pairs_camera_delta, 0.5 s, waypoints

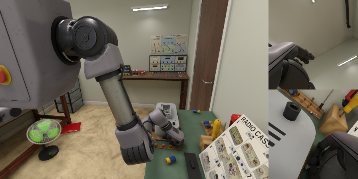R 243 325 783, 4 93 35, 98 4 -21, 0, tips 16 38 108, 21 50 110, 5 44 65, -12 42 58, -28 39 52. L -534 -44 769, 31 -19 93, 5 98 18, 96, tips 15 12 123, 26 -105 124, 5 -106 125, -16 -106 122, -40 -102 103. Base. Camera 590, -4 -93 -35

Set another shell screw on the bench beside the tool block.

R: position x=+4 y=-19 z=-5 rotation rx=-0.2 ry=-4.2 rz=-1.6 thumb thumb_x=+1 thumb_y=+2 thumb_z=-1 index index_x=-1 index_y=-5 index_z=-3 middle middle_x=+0 middle_y=+0 middle_z=+0 ring ring_x=+0 ring_y=+0 ring_z=+0 little little_x=+0 little_y=+0 little_z=+0 | L: position x=+0 y=+0 z=+0 index index_x=+0 index_y=+0 index_z=+0 middle middle_x=+0 middle_y=+0 middle_z=+0
